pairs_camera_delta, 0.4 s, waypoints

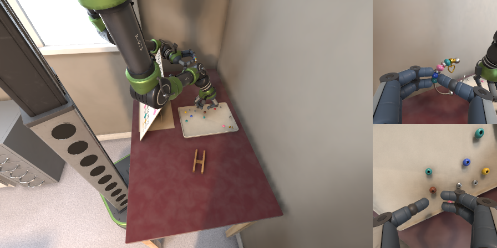R 107 -90 987, -3 63 78, -97 -22 14, 20, tips 0 -19 130, 12 18 130, -12 18 131. L 51 -371 987, 97 18 -18, -24 85 -46, 5, tips 0 12 129, 12 -11 130, -12 -11 130. Base. Camera 732, 2 -64 -77

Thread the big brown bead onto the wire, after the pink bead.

R: position x=+1 y=+6 z=+3 rotation rx=-1.0 ry=+0.7 rz=+0.5 grip=+1 thumb thumb_x=+0 thumb_y=+0 thumb_z=+0 index index_x=+0 index_y=+0 index_z=+0 middle middle_x=+0 middle_y=-1 middle_z=+0 | L: position x=+0 y=+0 z=+0 grip=-5 thumb thumb_x=+0 thumb_y=-4 thumb_z=-2 index index_x=+0 index_y=+4 index_z=-3 middle middle_x=+0 middle_y=+4 middle_z=-2
